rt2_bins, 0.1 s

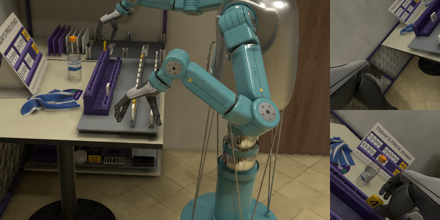R 679 -317 948, 5 1 -100, 98 19 6, 23, tips 15 28 124, 24 66 126, 7 65 126. L 305 465 973, 0 0 -100, -100 0 0, 96, tips 15 12 123, 21 -106 124, 4 -106 125. Base. Camera 1 1589 1599, 18 -87 -45, -97 -22 4

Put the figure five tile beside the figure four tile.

0 110 124 126 128 128 129 192 128 128 128 127 128 128 128 128 128 128 128 128 128 128 128 0 128 128 128 128 128 128 128 128 128 128 128 128
